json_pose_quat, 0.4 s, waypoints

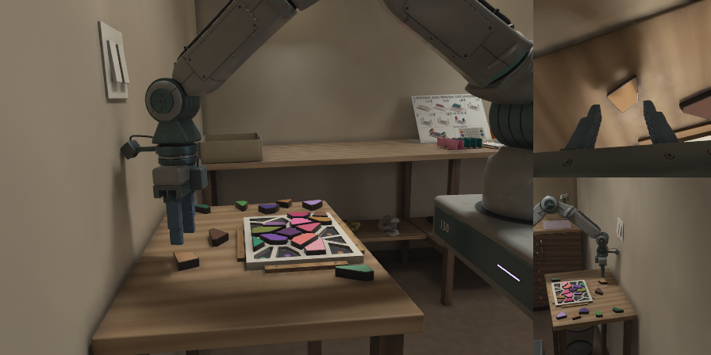R 646 -20 64, 0 1 -100, -14 -99 -1, 51. Base. Camera 494 641 288, 1 -98 -20, -100 0 -3
{"arm": {"position": [0.646, -0.020, 0.064], "rotation": [0.003, -0.998, 0.070, -0.002], "gripper": 0.051}, "base": [0.000, 0.000, 0.000]}

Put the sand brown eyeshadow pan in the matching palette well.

{"arm": {"position": [0.647, -0.019, 0.024], "rotation": [0.003, -0.997, 0.072, -0.002], "gripper": 0.057}}
